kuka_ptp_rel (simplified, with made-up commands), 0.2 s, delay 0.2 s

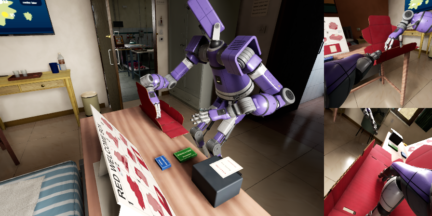R joints 69 20 -32 89 66 -86 -50, 520 -44 776, 2 2 -100, 8 100 2, 96, tips 15 -7 123, 21 106 124, 4 104 125, -13 107 122. L joints -9 33 27 132 84 -56 -15, 319 221 788, 2 -55 -83, -94 28 -21, 32, tips 60 -100 77, 27 -143 98, 4 -152 103, -18 -144 99. Torso joints 349. Base. Camera 906 816 1254, -41 -81 -43, -89 46 -2

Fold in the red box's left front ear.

R: GRIP(95.8)
R: SET_middle({middle_x -0.1, middle_y 1.0, middle_z 0.0})
L: GRIP(96.0)
L: SET_thumb({thumb_x -44.0, thumb_y 39.6, thumb_z 6.6})
L: SET_index({index_x -0.5, index_y 6.0, index_z 2.3})
L: SET_middle({middle_x 0.1, middle_y 15.8, middle_z 3.6})
L: SET_ring({ring_x 2.9, ring_y 22.2, ring_z -41.0})
